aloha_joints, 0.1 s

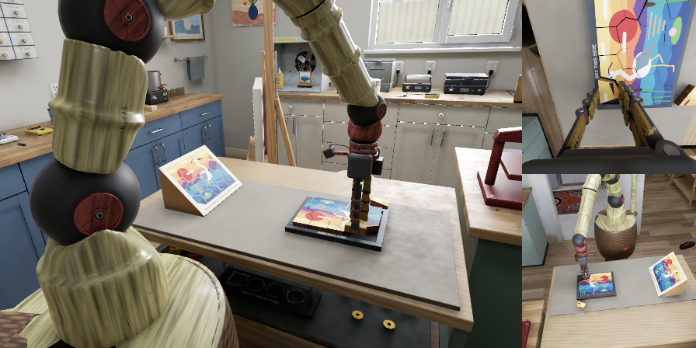R joints 47 19 33 86 0 41 62, 432 -426 930, 0 0 -100, 95 -32 0, 40. Torso joints 244. Base. Camera -326 -277 1359, 92 11 -38, 11 -99 -3
[0.815, 0.332, 0.580, 1.502, -0.005, 0.724, 1.084, 0.30, 0.244, 0.000, 0.000, 0.000]

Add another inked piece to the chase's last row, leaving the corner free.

[0.812, 0.338, 0.585, 1.502, -0.005, 0.713, 1.086, 0.24, 0.244, 0.000, 0.000, 0.000]
